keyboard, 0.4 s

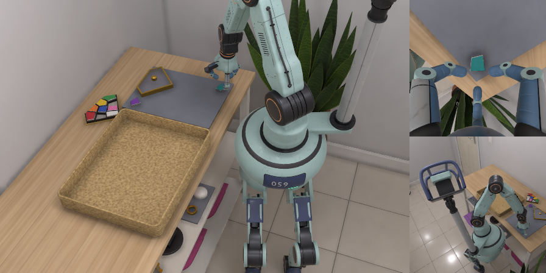R 27 1188 1498, -10 98 16, -11 -18 98, 43, tips 0 -29 132, 26 15 133, -26 14 132. Base. Camera 1241, -3 71 71, 100 4 0

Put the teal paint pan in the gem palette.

> a7 f26 w2 k9 l5 x2 thumb 0 2 0 index -2 -1 0 middle 2 -1 0
